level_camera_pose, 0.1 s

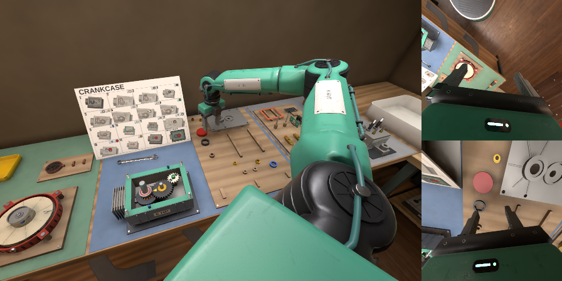R 4 517 667, -1 100 -1, 79 1 62, 60. L -517 169 -49, 0 100 0, -66 0 -75, 110. Base. Head -49 42. Camera 598, 0 68 74, 100 0 0
R501629417499600499579501562060 L371542238500600500434500425110 B500500500 E500500

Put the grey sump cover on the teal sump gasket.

R506632429499600500587501549060 E501500
